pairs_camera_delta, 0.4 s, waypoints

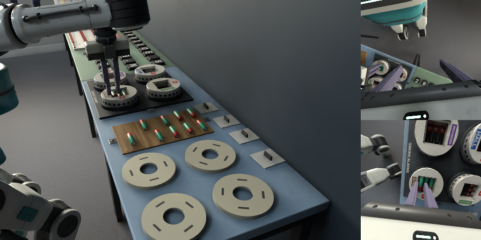R -223 -100 1035, 2 86 50, 92 -21 32, 19. L -520 -373 1049, 2 86 51, -81 -28 52, 128. Base. Camera 483, -2 -86 -51

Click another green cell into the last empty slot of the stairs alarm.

R: position x=+3 y=-3 z=+0 grip=-19 | base forward=+0 left=+0 turn_left=+0.0
